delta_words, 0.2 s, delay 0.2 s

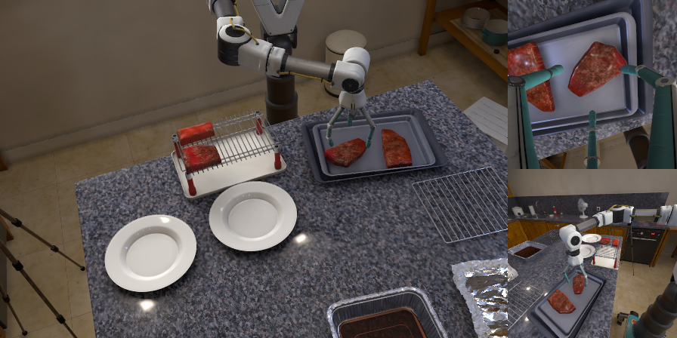R 233 1183 1235, 1 100 0, -79 1 61, 120, tips 0 -67 200, 57 33 200, -57 33 200. Base. Camera 1258, -5 73 68, 100 7 0

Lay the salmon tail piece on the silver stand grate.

R left 4 up 8 near 11 ccw 20 open 2t500499500i501501500m499501500 B500500500
